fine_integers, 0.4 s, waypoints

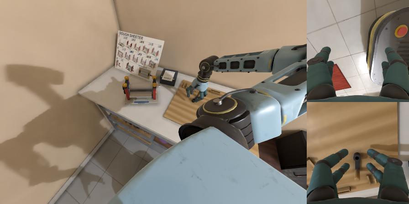R 231 -538 872, 0 1 -100, 100 0 0, 39, tips 19 -28 131, 19 27 131, -19 28 131, -19 -28 131. L 92 290 374, 0 0 -100, 0 -100 0, 112, tips 19 66 131, 19 -66 131, -19 -66 131, -19 66 131. Base. Head -44 52. Camera 104 -54 1355, 45 -43 -78, -70 -72 0
23107,-53821,87164,-22184,-22166,-101,3926,1878,-2796,13147,1857,2750,13120,-1857,2793,13132,-1857,-2771,13139,9235,28988,37393,-31389,20,29,11170,1859,6609,13104,1857,-6612,13102,-1857,-6611,13102,-1857,6612,13102,0,0,0,-7737,8990

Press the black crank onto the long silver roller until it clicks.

22987,-53967,86978,-22298,-22099,-51,3958,1877,-2819,13178,1857,2783,13126,-1857,2831,13148,-1857,-2763,13170,9243,28983,37391,-31387,23,42,11170,1859,6609,13104,1857,-6613,13102,-1857,-6612,13102,-1857,6613,13102,12,-3,1,-7737,8990
